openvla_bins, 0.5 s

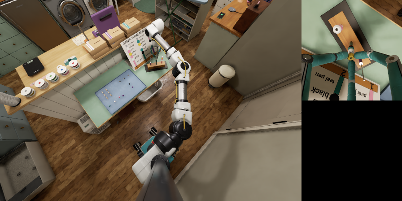R 51 -431 1021, 0 36 93, -74 63 -24, 12, tips 0 -15 199, 10 6 199, -9 5 198. Base. Camera 952, 0 -36 -93

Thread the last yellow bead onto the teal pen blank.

129 131 134 128 128 128 0 128 128 128 128 128 128 129 129 128 128 128 128
